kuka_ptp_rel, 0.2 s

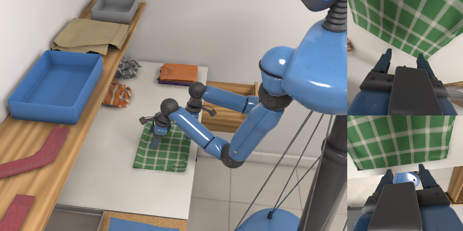R joints -36 28 77 3 -100 1, 510 115 835, 4 10 -99, 59 -81 -6, 71. L joints 8 13 102 -1 -92 -138, 581 284 857, 38 6 -92, -71 66 -25, 70. Torso joints 646. Base. Camera -424 1272 2083, 53 -59 -62, -74 -68 2

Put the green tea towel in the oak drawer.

R: PTP_REL {A1 -1.24, A2 -0.10, A3 -0.69, A4 -0.45, A5 0.90, A6 1.06}
L: PTP_REL {A1 -0.98, A2 5.78, A3 -9.14, A4 0.33, A5 -0.93, A6 -1.65}
